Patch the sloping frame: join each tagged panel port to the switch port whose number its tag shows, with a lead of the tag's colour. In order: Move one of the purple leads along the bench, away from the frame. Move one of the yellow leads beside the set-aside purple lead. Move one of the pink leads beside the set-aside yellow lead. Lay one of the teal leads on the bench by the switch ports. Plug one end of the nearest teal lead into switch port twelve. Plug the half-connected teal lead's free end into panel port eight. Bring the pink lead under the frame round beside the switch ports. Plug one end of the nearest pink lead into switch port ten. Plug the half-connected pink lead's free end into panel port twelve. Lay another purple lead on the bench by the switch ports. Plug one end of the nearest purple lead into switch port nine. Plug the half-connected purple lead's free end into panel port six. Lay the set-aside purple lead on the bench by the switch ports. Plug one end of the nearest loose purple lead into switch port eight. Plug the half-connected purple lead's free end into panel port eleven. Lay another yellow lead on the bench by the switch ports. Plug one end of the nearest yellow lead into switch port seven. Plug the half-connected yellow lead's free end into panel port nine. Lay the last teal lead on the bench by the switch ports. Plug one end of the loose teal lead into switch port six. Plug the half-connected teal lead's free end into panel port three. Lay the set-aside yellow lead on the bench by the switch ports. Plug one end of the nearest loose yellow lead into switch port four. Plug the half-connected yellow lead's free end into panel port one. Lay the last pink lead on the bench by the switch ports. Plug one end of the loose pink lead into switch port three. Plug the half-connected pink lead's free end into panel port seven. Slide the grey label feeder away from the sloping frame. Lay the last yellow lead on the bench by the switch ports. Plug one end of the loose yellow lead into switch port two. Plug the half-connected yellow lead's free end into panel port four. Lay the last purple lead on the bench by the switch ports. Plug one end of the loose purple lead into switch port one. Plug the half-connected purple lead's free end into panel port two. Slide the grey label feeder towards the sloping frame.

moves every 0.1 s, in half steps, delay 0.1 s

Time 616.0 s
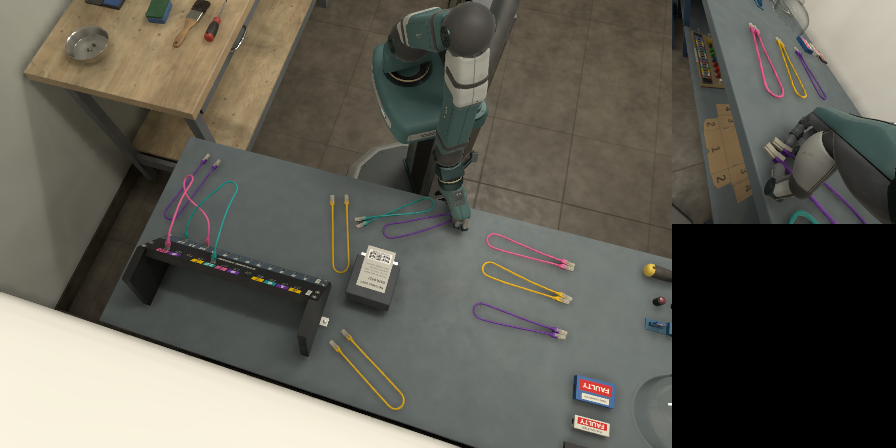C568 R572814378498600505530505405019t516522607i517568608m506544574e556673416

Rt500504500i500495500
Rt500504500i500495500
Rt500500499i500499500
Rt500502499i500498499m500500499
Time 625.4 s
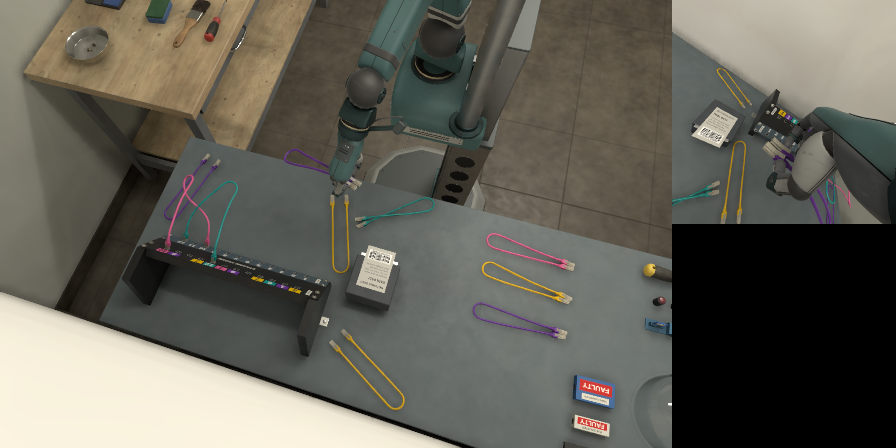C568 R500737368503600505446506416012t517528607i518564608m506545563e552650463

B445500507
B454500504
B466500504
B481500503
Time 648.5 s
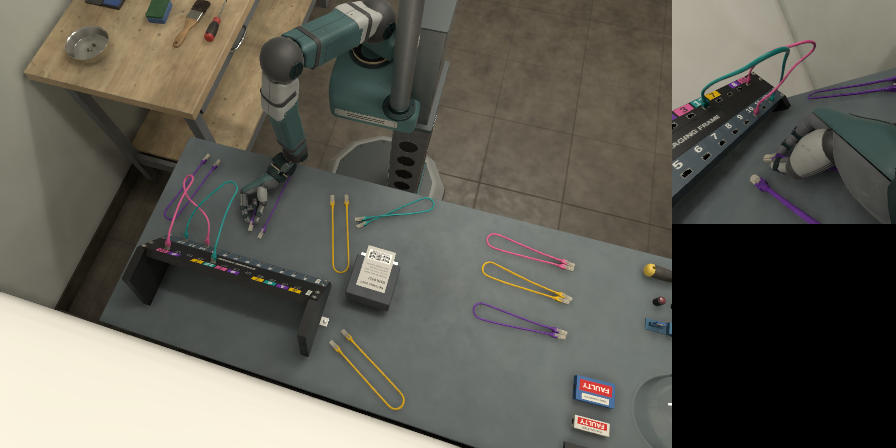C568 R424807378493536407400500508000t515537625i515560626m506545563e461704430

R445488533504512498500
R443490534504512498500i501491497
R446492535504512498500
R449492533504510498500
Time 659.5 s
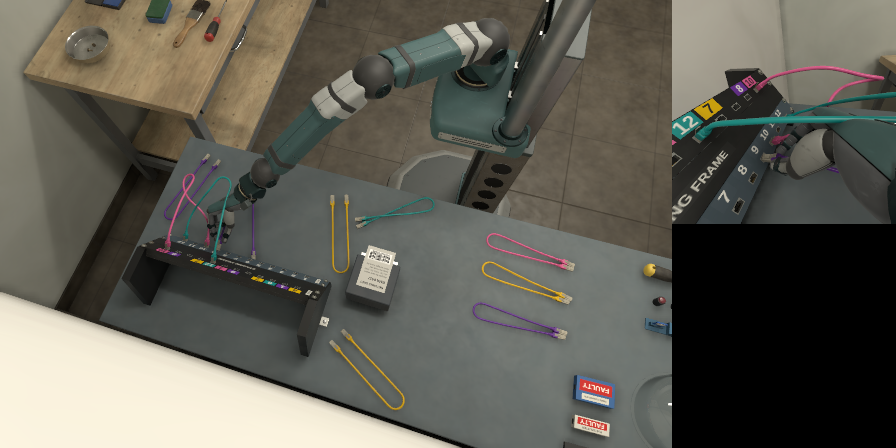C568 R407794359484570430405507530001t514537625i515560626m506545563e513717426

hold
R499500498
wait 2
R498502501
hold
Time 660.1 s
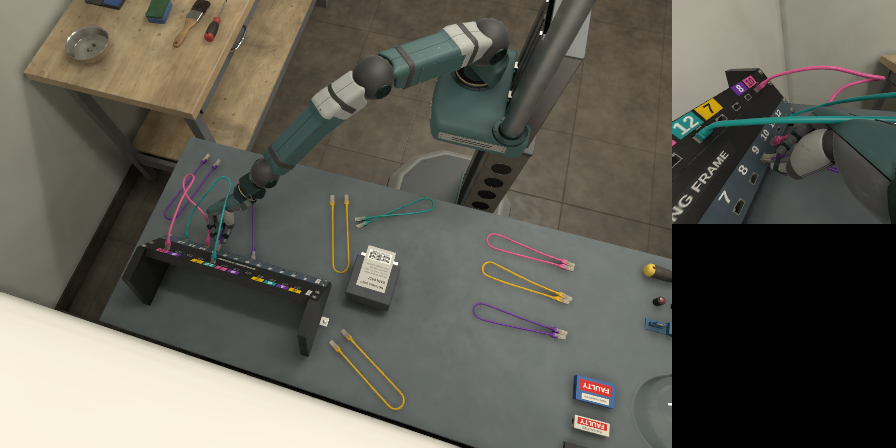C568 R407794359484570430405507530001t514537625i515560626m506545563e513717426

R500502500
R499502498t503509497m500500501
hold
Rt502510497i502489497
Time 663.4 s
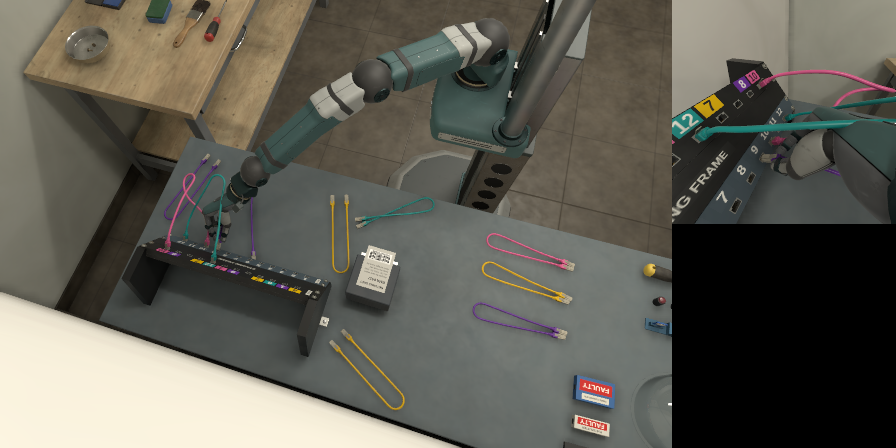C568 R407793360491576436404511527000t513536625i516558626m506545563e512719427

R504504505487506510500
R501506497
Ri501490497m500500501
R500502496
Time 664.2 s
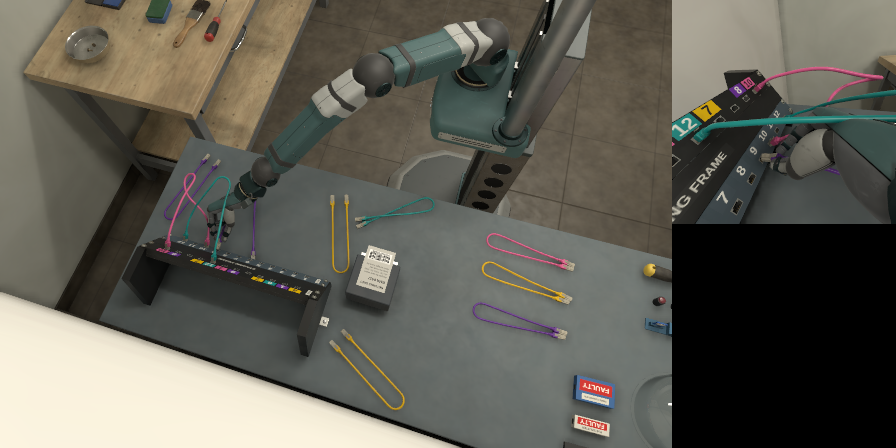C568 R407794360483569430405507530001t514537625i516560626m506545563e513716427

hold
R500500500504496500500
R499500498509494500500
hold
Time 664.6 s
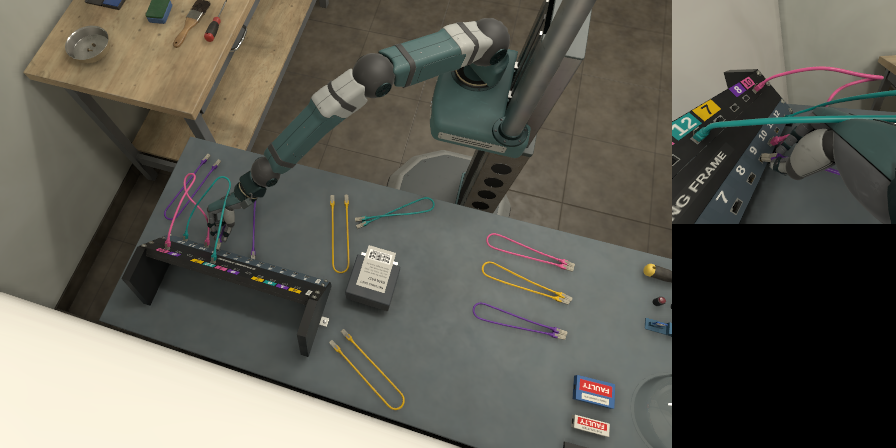C568 R407794360483569430405507530001t514537625i516560626m506545563e513716427

R499500498503498501500
Rt501509498
hold
hold
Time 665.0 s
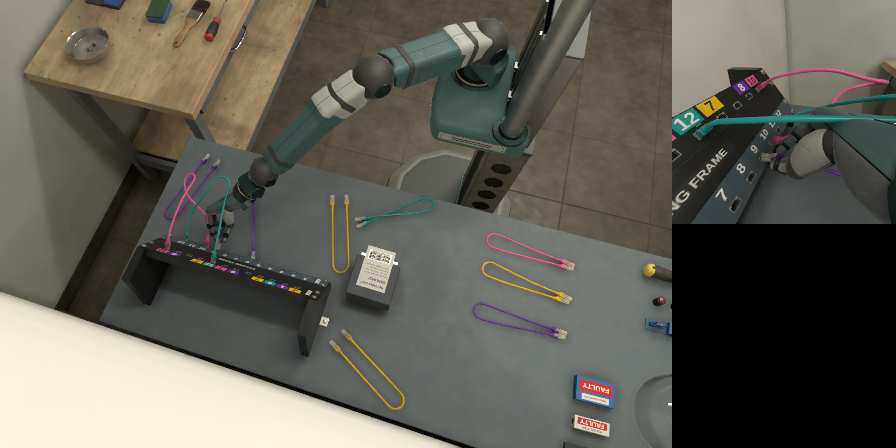C568 R407794359485572432404505527001t514537625i516560626m506545563e513716427

R500500500
R499502498
hold
hold
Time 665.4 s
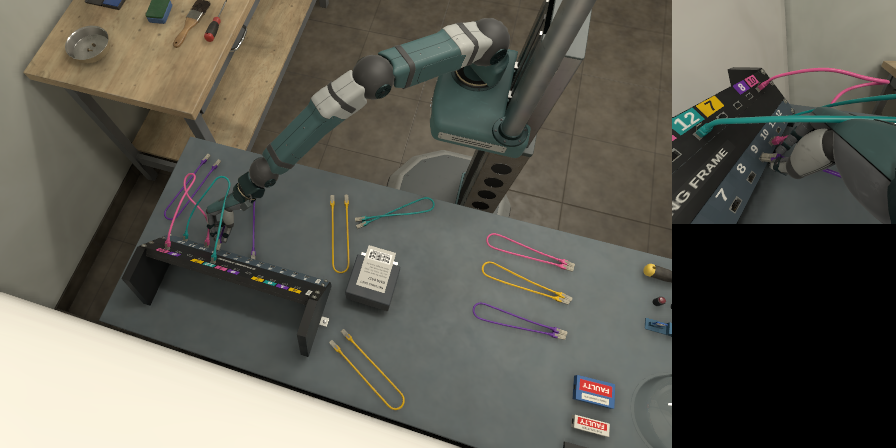C568 R407794359485572432404505527001t514536625i516559626m506545563e513717427

hold
hold
hold
hold
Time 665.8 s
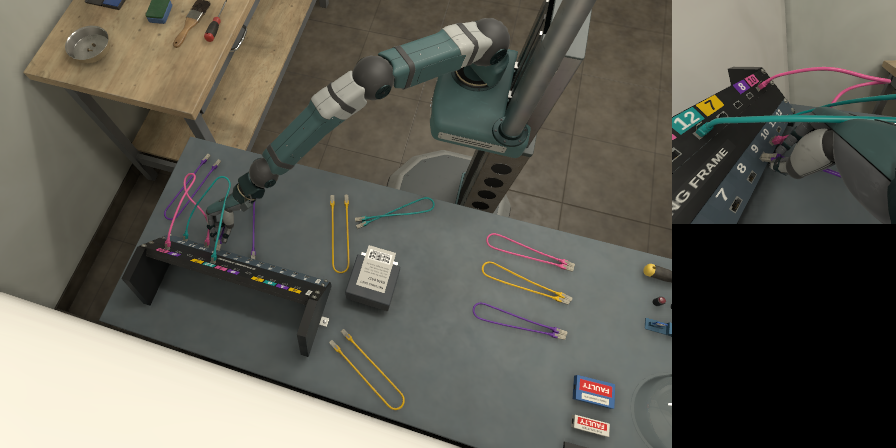C568 R407795359485572432404505527001t514536625i516559626m506545563e513717426

R498498501
hold
R498500501
R499502498
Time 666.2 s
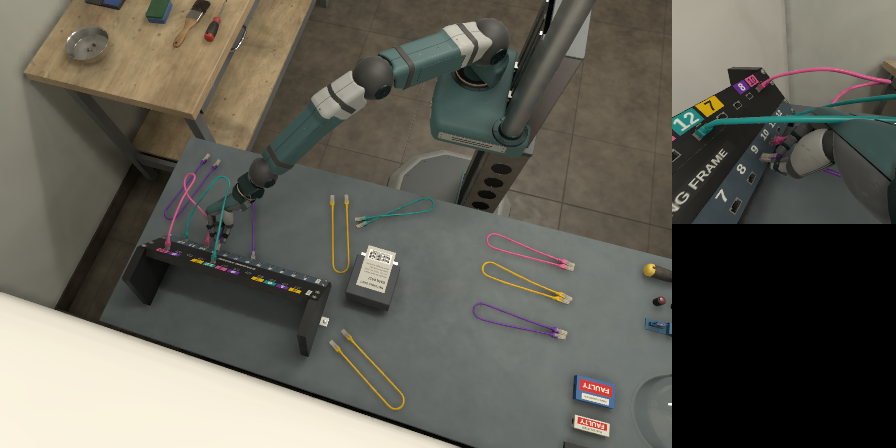C568 R407794359485572432404505527001t514536625i516559626m506545563e513717426

hold
R500502500
Rt503512496i502488496
R499502498t502510497i501489497
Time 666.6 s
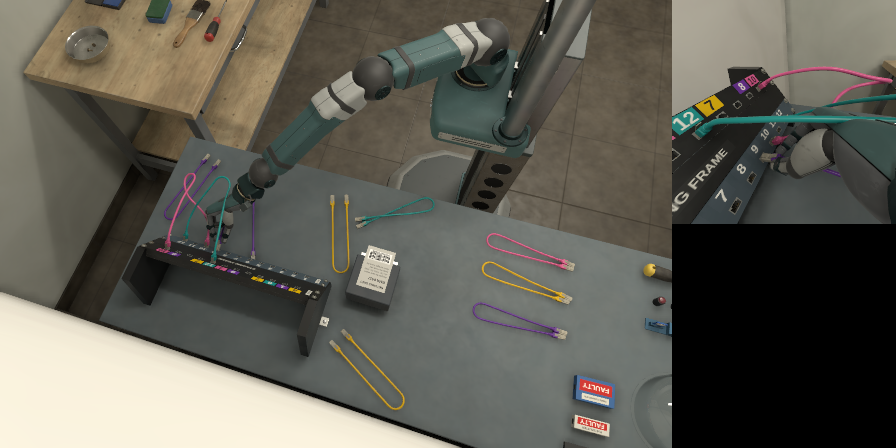C568 R407795359485572432404505527001t514536625i516559626m506545563e512718426

hold
Rt502511497
Rt502513496i502487496
Rt503514495i503485495m500500499
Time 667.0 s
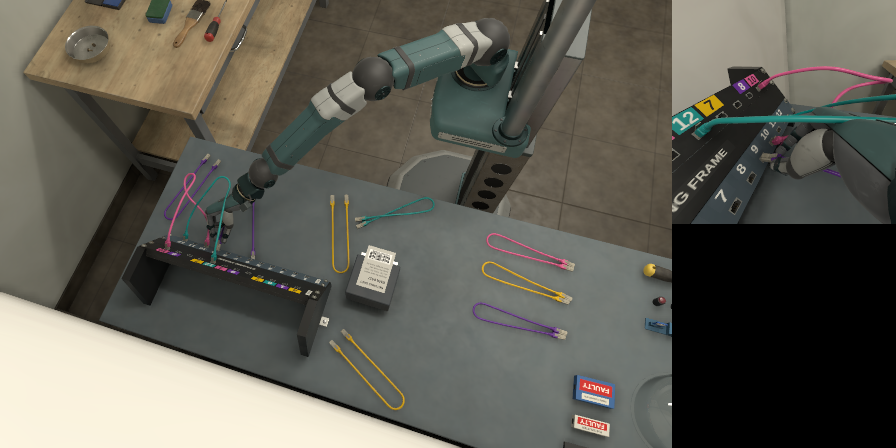C568 R407795359485572432404505527001t513536625i515559626m506545563e512718426

Rt503516495i503484494
R500500500t503518494i503481493
R503496505t503519494
R505492511500502500500t503517494i502484494
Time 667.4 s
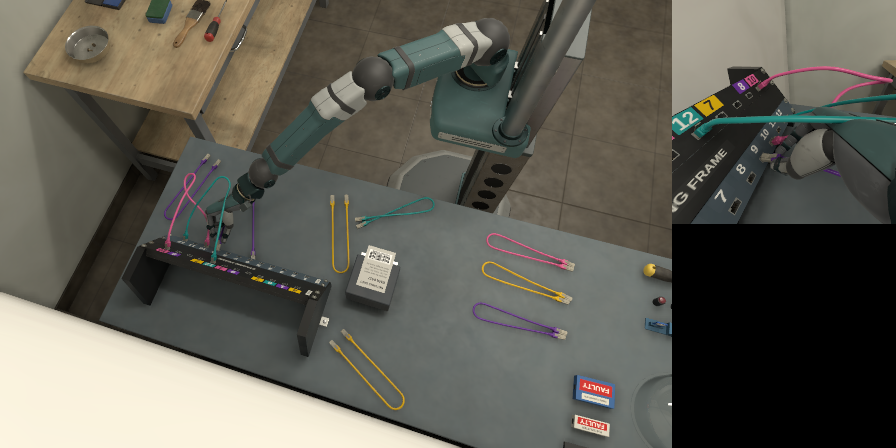C568 R407795359485572432404505527000t513537625i516559626m506545563e512718426

R504492509t503512496i502488496
R504498503500500500500t503510497i502490497
R501500497t502510497m500500501
R501500497
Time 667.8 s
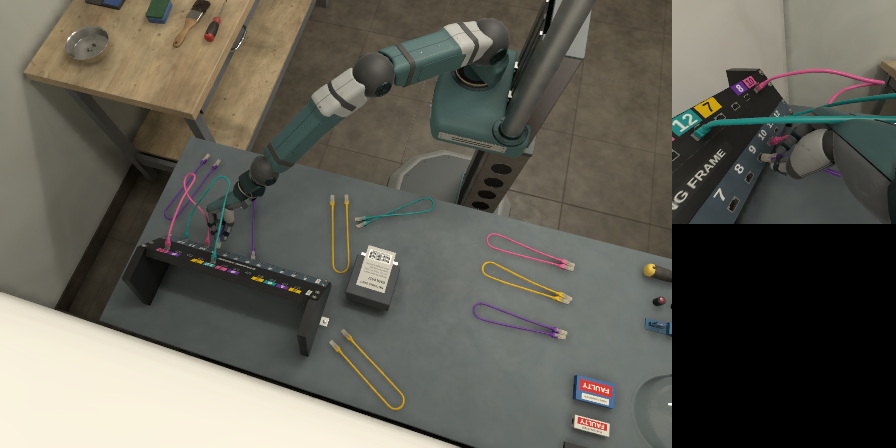C568 R407794360484572432404505528001t514536625i516559626m506545563e513715427

hold
hold
R496500497506498495500
R493500494513496490500
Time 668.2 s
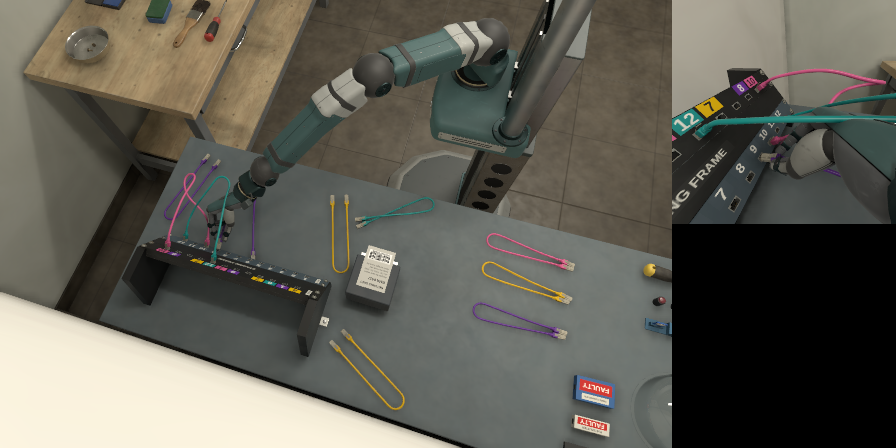C568 R407794360485572432404506528001t514536625i516559626m506545563e513715427

R494500496511496490500
hold
hold
hold
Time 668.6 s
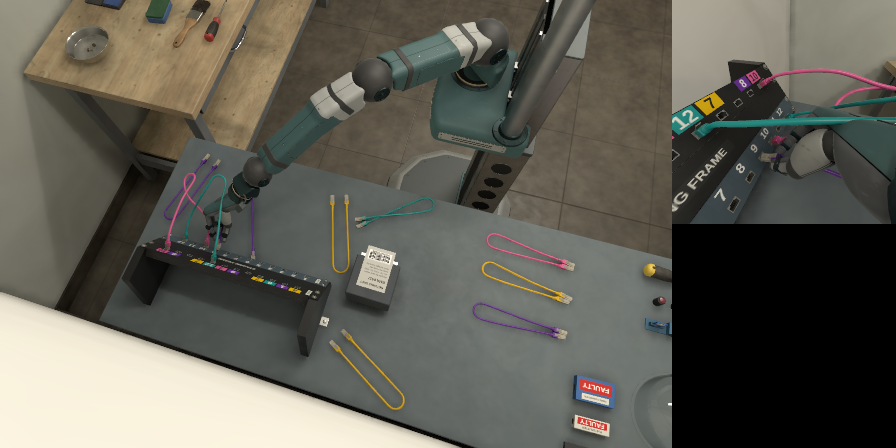C568 R407794359490577436404509526001t514536625i516559626m506545563e512719426

R499500498
hold
R501500497
hold
hold
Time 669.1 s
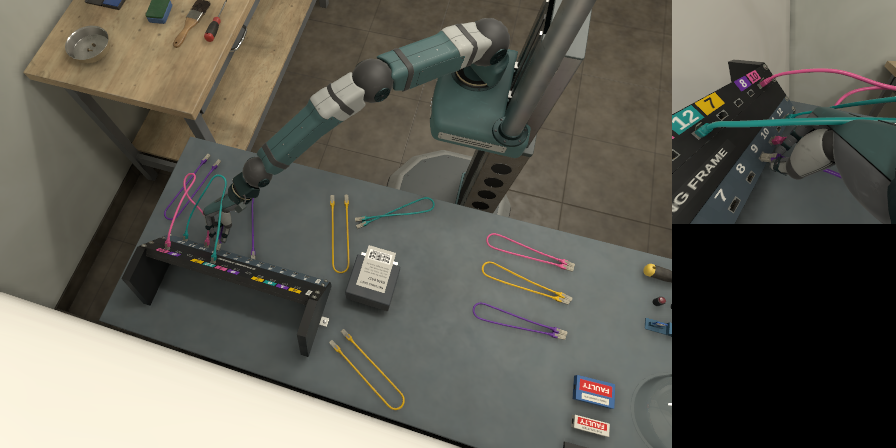C568 R407794359490577436404509526001t514536625i516559626m506545563e512719426

hold
hold
R499500498500500500500
hold
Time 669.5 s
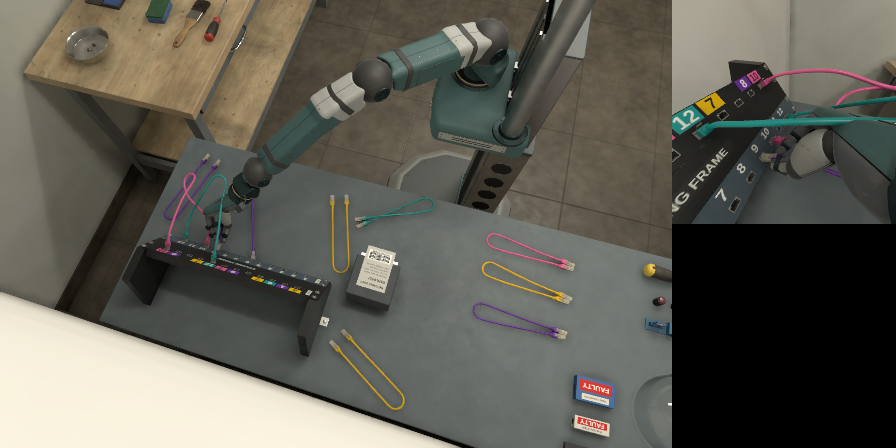C568 R407794359490576436404509526001t514536625i516559626m506545563e512719426

hold
Rt502512497i501488496
Rt503513496i502486495
R500502500t503515495i502485495m500500499
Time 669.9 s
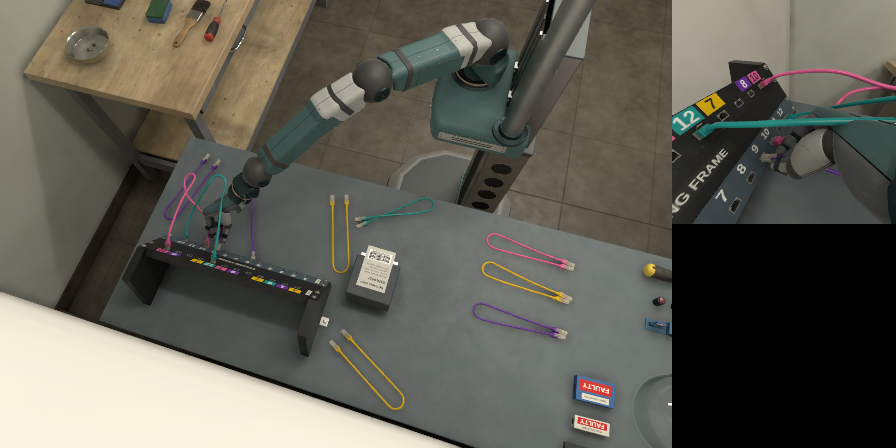C568 R407794359490576436404509526001t514537625i516559626m506545563e512720426

Rt503517494i503483494
R499504498t503518493i503482493
Rt503519494i503481493
hold
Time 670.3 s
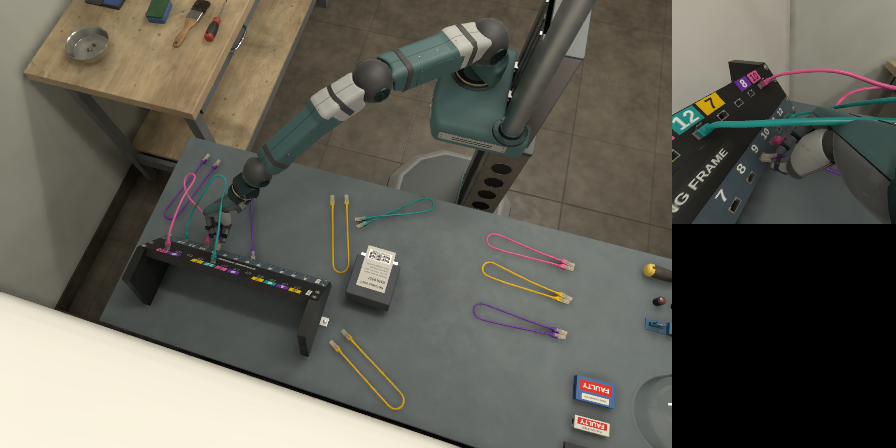C568 R406794359490576436404509526000t513537625i516559626m506545563e512720426

R499504498t504518494
hold
R501504497
R500504496
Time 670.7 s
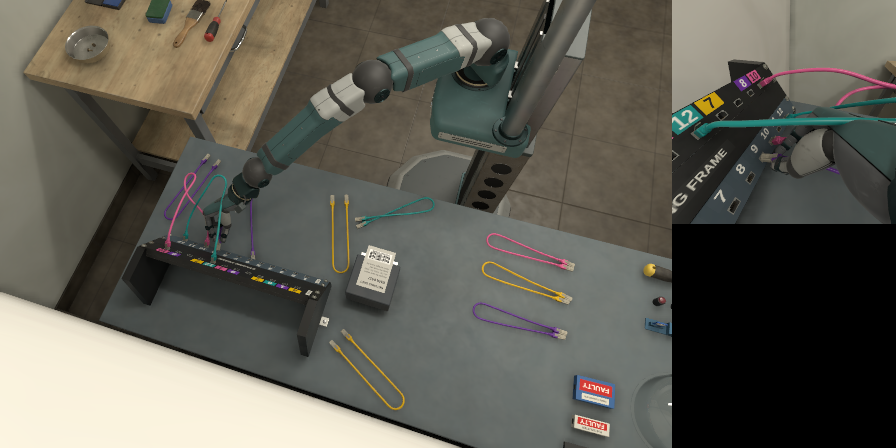C568 R406795359490576436404509526000t513538625i516559626m506545563e512720426

hold
hold
hold
R504498503
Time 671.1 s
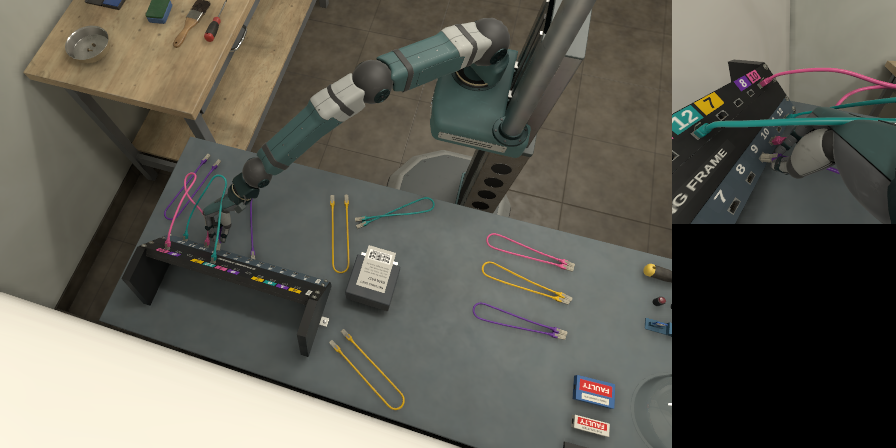C568 R406795359490576436404509526000t513538625i516559626m506545563e512721426

R506494508
R503494507t503516495i502483494
Rt503511496i501487496
R497498499t503510497i501489497
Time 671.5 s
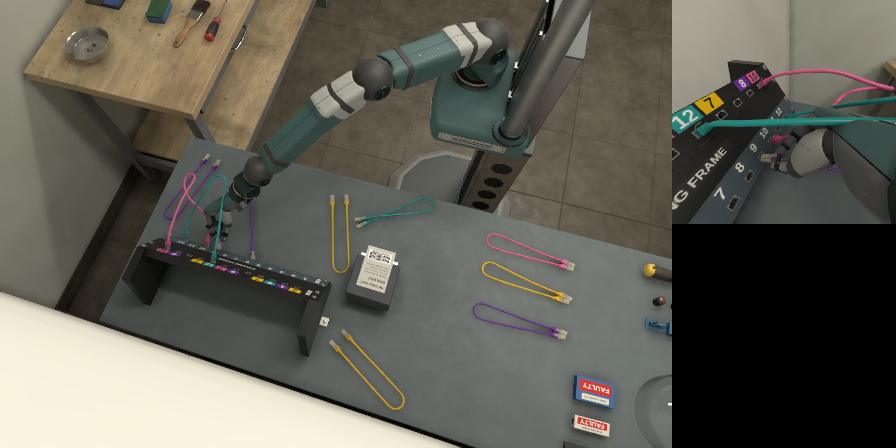C568 R407794360490577436404509526000t513537625i516559626m506545563e512718427

Rm500500501
R500500500
Rt502510497
hold
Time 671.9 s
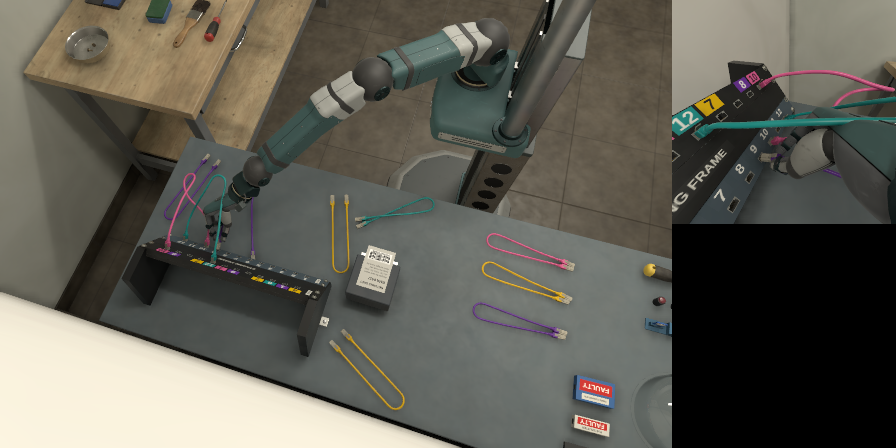C568 R407794360490577436404509526001t514537625i516560627m506545563e512718427

hold
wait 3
R499500503
hold
hold
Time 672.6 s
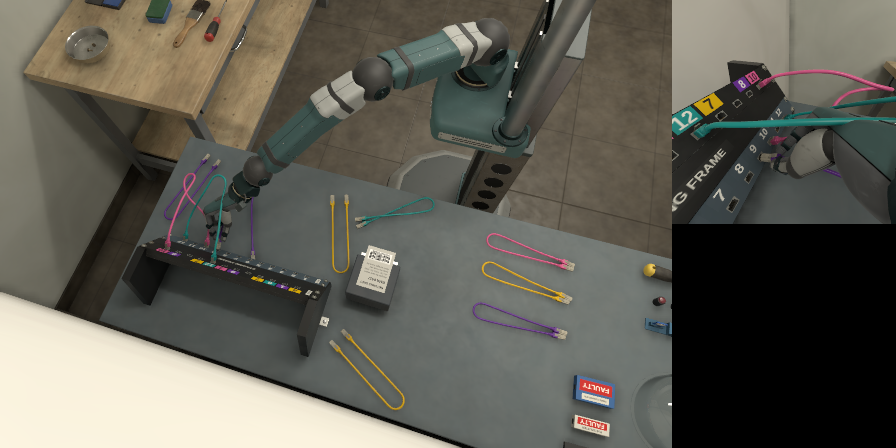C568 R407794360490577436404509526001t514537625i516560627m506545563e512718427

hold
R500500500
R500502500499500503500
hold
hold
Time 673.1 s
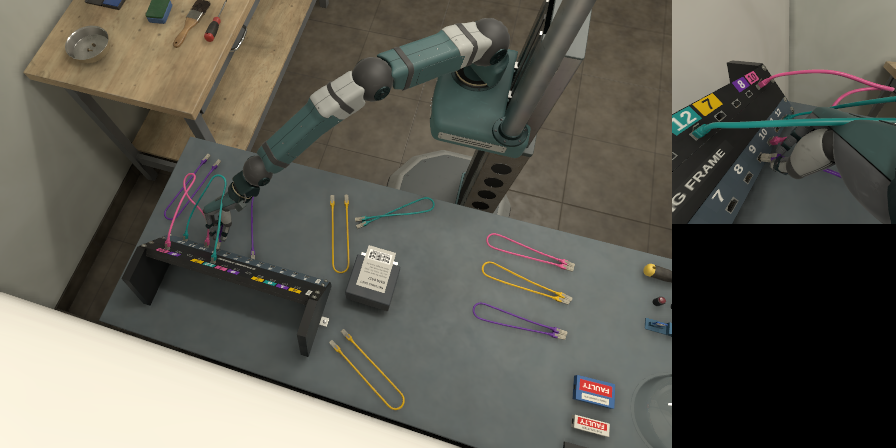C568 R407794360489576436404508526001t514537625i516560627m506545563e512718427

hold
R498500501
hold
R498500501
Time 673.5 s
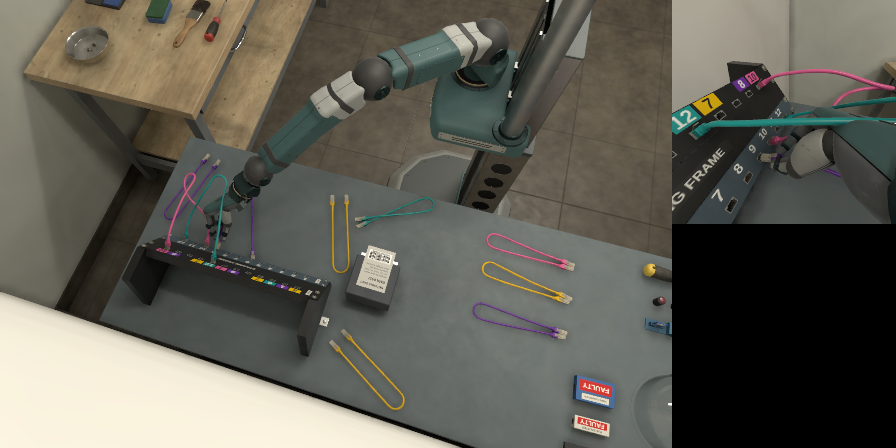C568 R406794360489576436404508526001t514537625i516559627m506545563e512719427

hold
hold
R499502498
R500502496
R500502496
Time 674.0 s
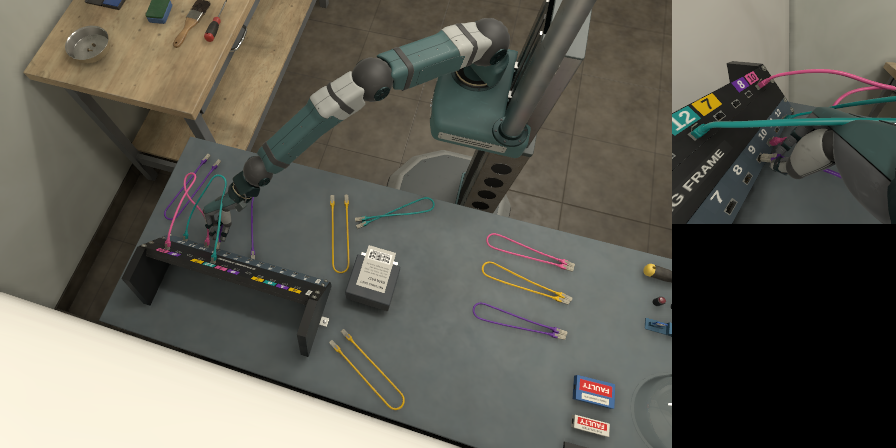C568 R406794360489576436404508526001t514537625i516559627m506545563e512719427

hold
Rt502511497i502488496
Rt502513496i502486495
Rt503516495i503484494
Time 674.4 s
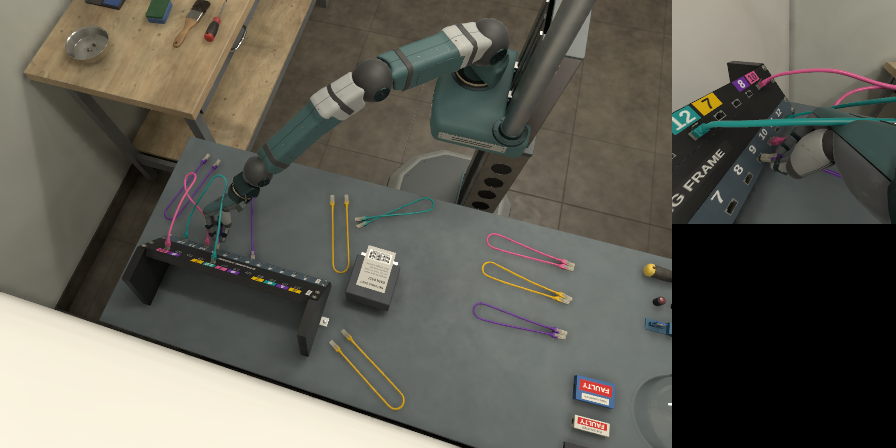C568 R406794360489576436404508526001t514537625i516559627m506545563e512720427

Rt503517494i503483494m500500499
R499502498t503519493i503482493
Rt503520493i503481493
R498502496
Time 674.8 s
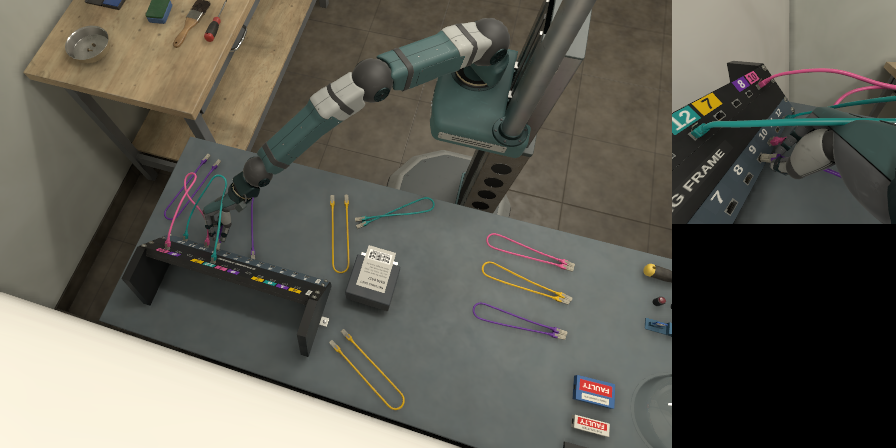C568 R406794360489576436404508526000t514537625i516558626m506545563e512720427

R498504496
hold
R499504494
R501504493
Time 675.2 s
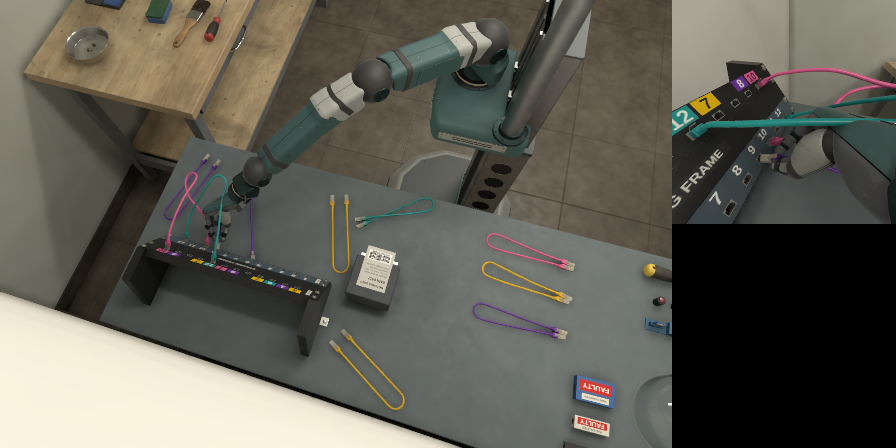C568 R406795360489576436404508526000t513537625i518558626m506545563e512720427

hold
R501504493
hold
hold
R504500498
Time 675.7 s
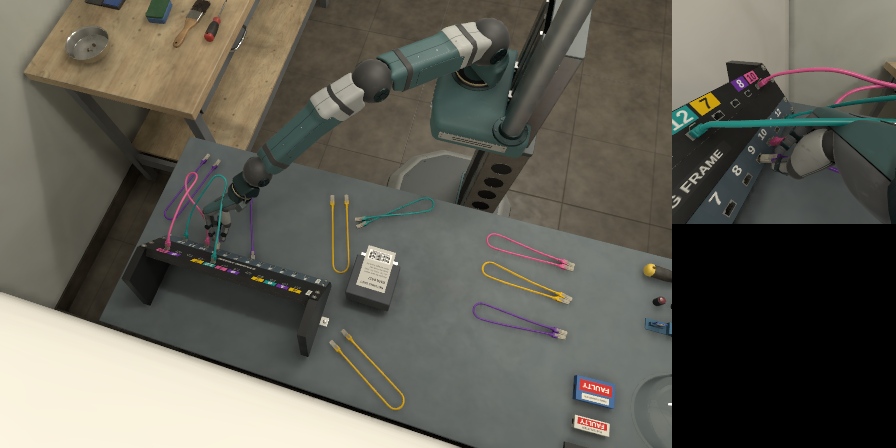C568 R406795360489576436404508526000t512537625i518558626m506545563e512720427

R505496502
R507492506
R508490507t504517495i501483494
R504492503t504512497i500488496
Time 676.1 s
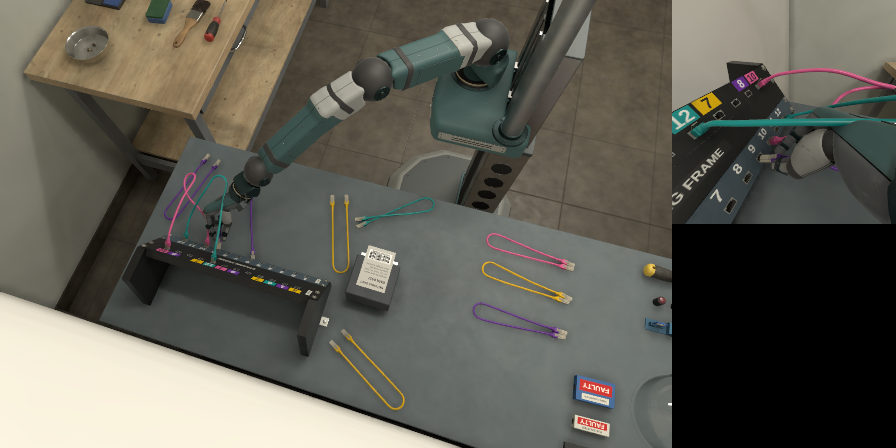C568 R407794360489576436404508526000t512537625i518558627m506545563e512718427

R500500496t504510497i500490496
R499504494m500500501
Rt503511497
Ri501489497
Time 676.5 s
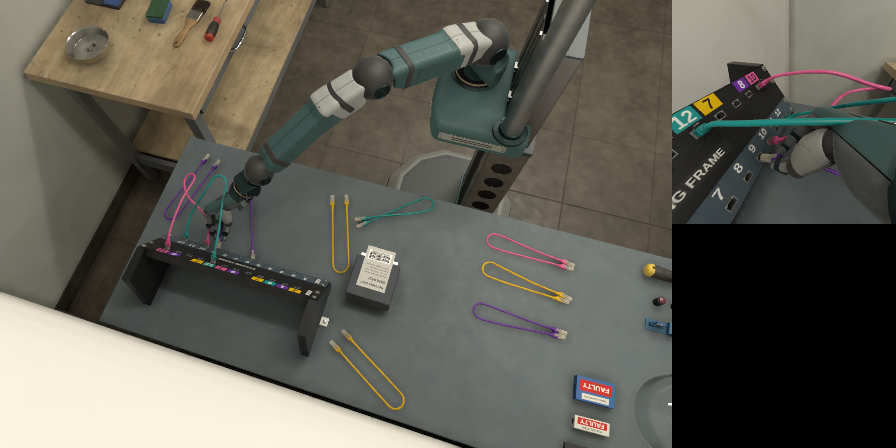C568 R407794360489576436404508526001t513536625i516559626m506545563e512718427

hold
hold
hold
R497500499503502492500
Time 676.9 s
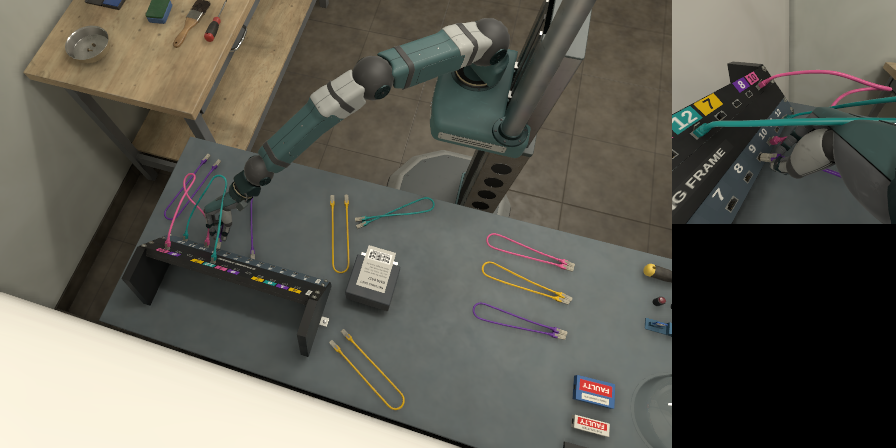C568 R407794360489576436404508526001t514537625i516559627m507545563e512718427

R495502498506502484500
R496502497505502487500
hold
hold
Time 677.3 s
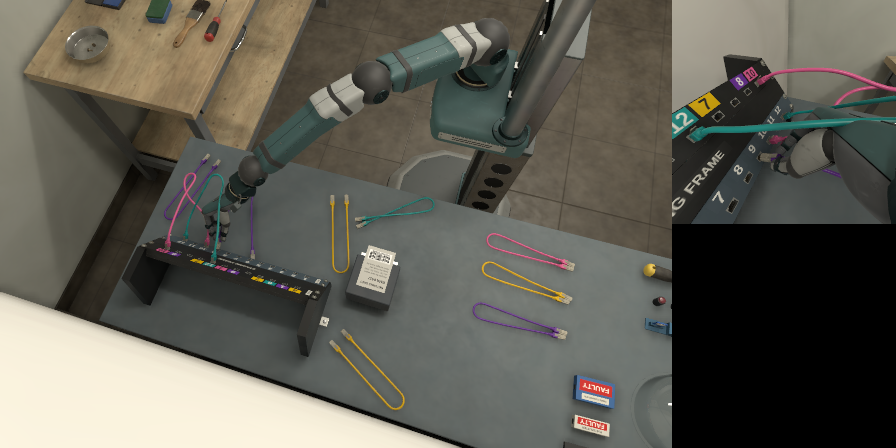C568 R406794360494578438405514527001t514536625i516559627m507545563e512722426

hold
hold
hold
R499502498
hold
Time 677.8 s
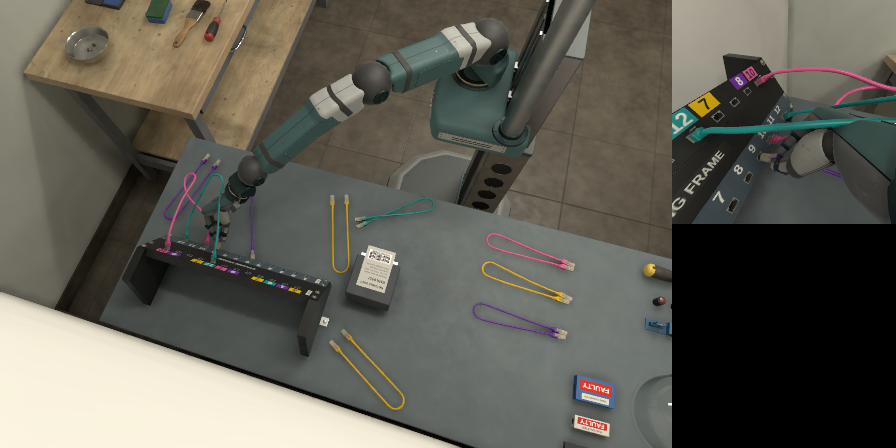C568 R406794360494578438405515527001t514536625i516559627m507545563e512722426

hold
hold
R500502496
R499504494
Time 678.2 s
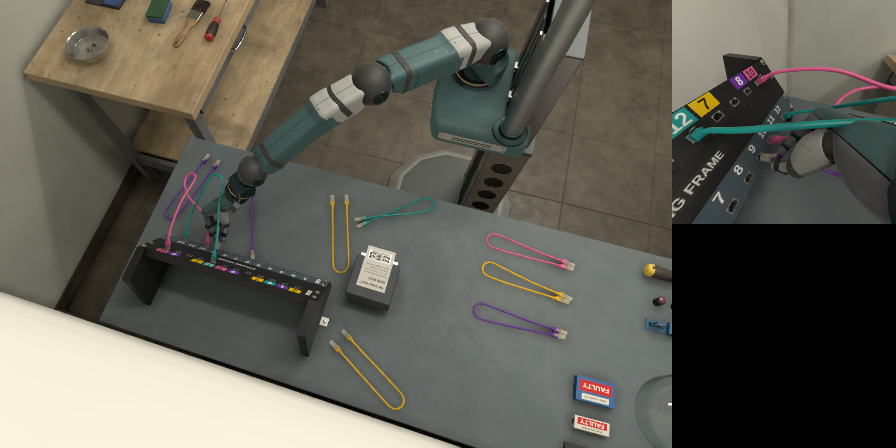C568 R406794360494578438405515527001t514536625i516559627m507545563e512722426

Rt502512496i501488496
R500502496t503514496i502486496
Rt503515495i503485495
Rt503517494i503483494m500500499
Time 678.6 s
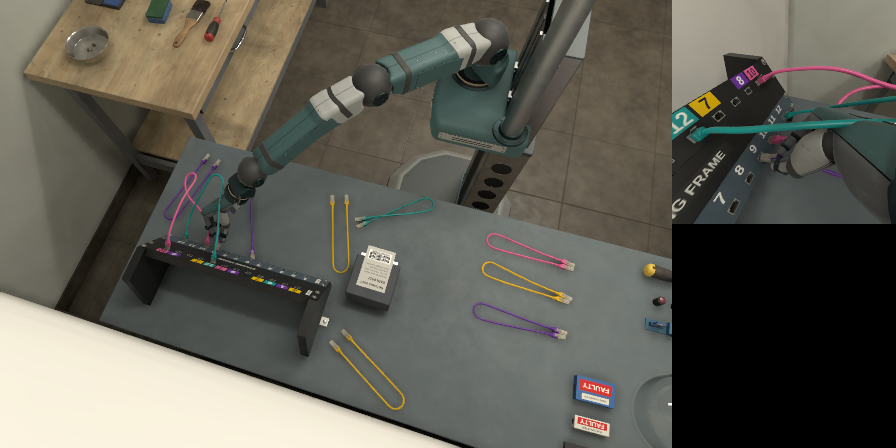C568 R406795359494578438405515527001t514536625i516559627m507545563e512723426

Rt503519494i503481493
Rt503520493i502480492
hold
R500500500
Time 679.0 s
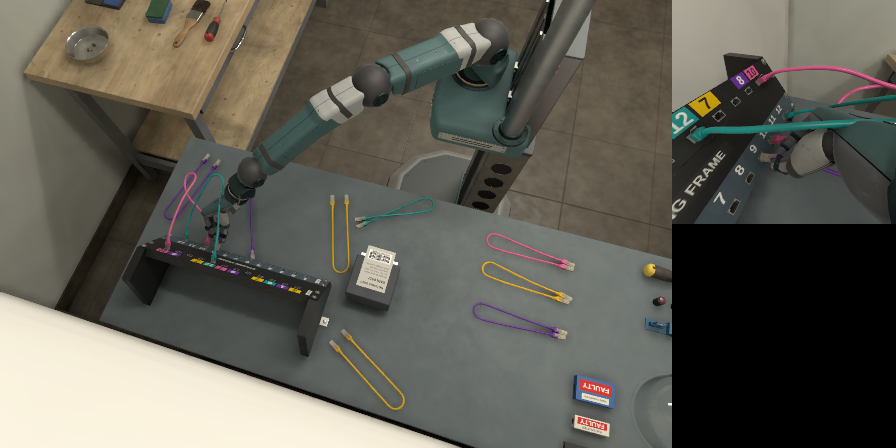C568 R406795359494578438405515527000t514537625i516558627m507545563e511724426

R500500500t503516495i503485495
Rt502514496i502487496
R501502497t502512497i502489497
R501504497m500500501
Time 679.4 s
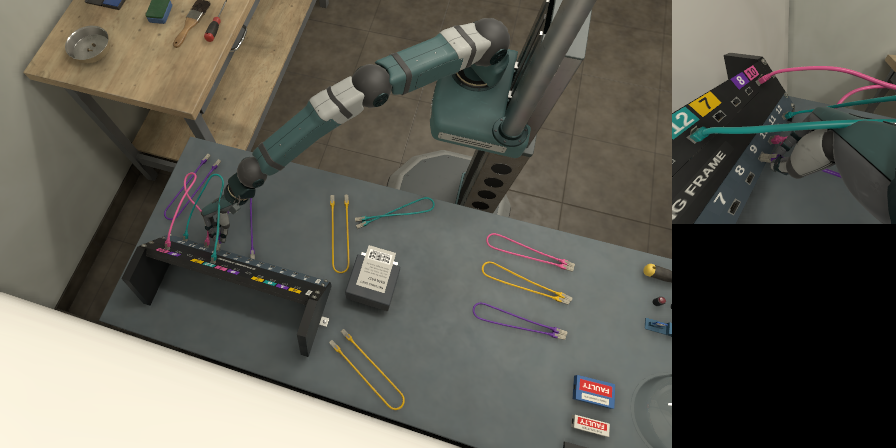C568 R406795359494578438405515527000t513536625i516558627m507545563e511724426

R501506497i502488496
R500504496t503513496i502487496
Rt503515495i502485495
Rt503517495i502484495
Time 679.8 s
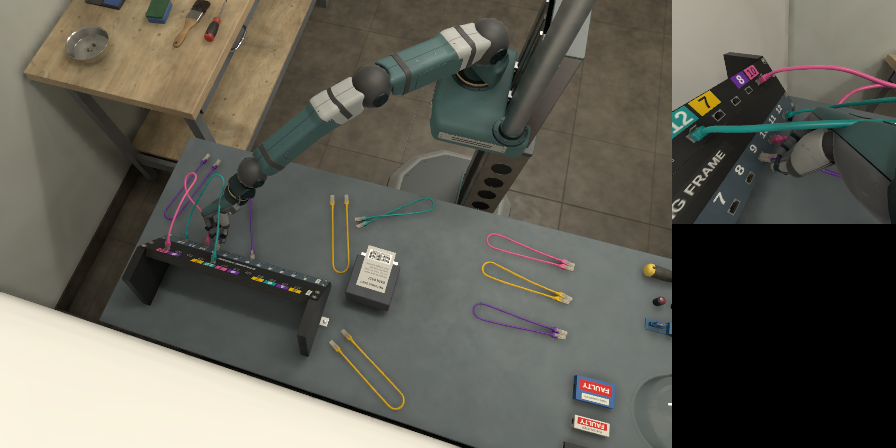C568 R406795359494578438405515527001t513536626i516558627m507545563e511724426

Rt503518494i503482494m500500499
R501504497t503520493i503481493
Rt504522493i504479492
hold
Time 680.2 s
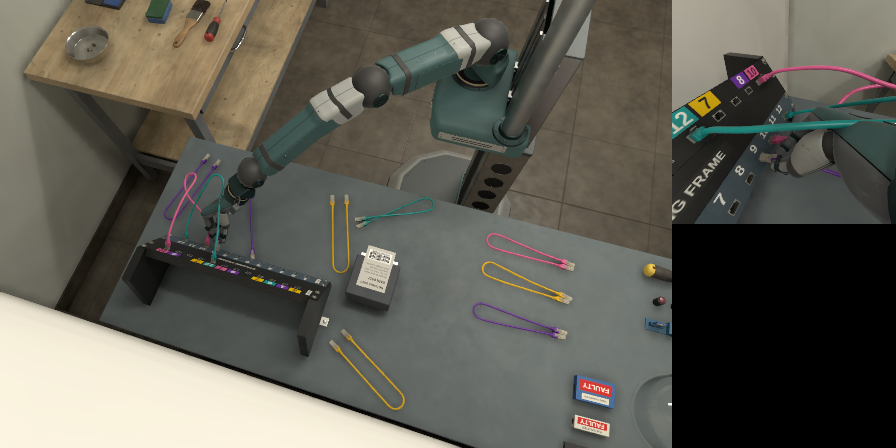C568 R406795359494578438405515527000t513536625i516558627m507545563e511725426

hold
hold
hold
hold
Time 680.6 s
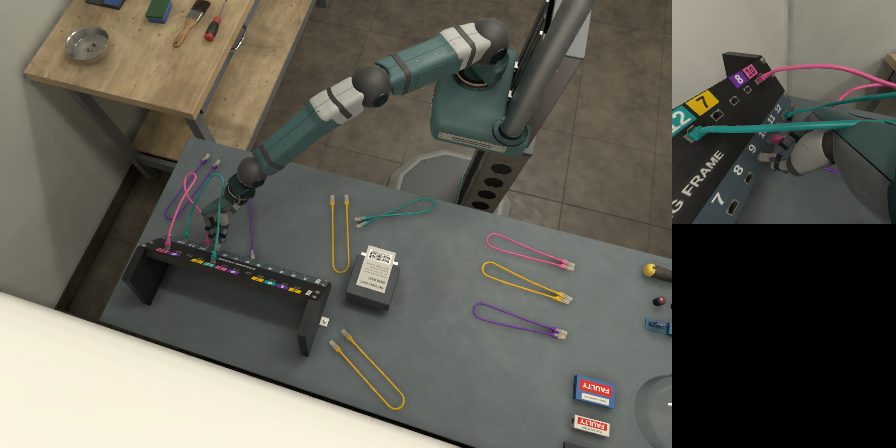C568 R406795359494578438405515527000t514537626i520558627m507545562e511724426

hold
R498500490504498494500
R495498489507498488500
R495498489507498488500
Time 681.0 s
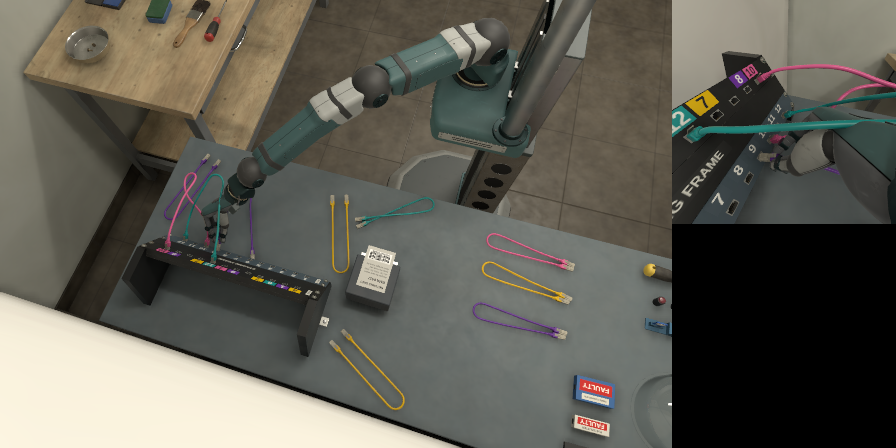C568 R406795359496579439405516528000t514537626i520558627m507545562e511726426

R500500491506496493500e502584499
R505500491504496498500e500540496
Re498500496
R506502493502498499500
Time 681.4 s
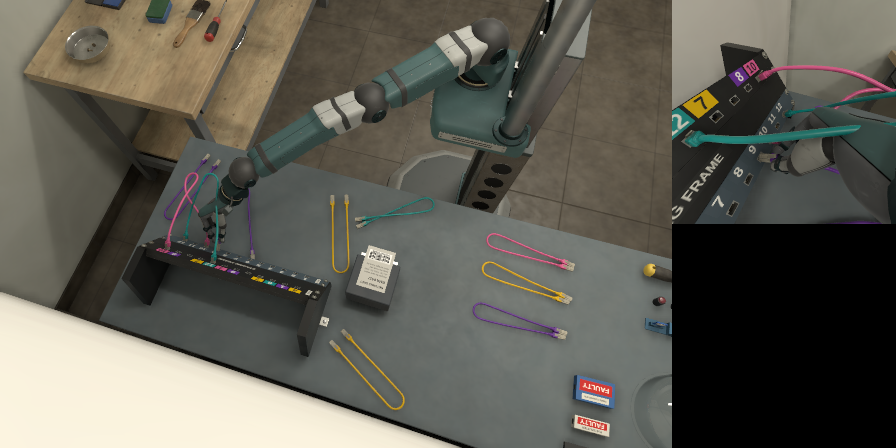C568 R405795359501582442406520527000t513537626i519557627m507545562e511740426

R506502493502496499500
R506500490
R507502488
Re505522496
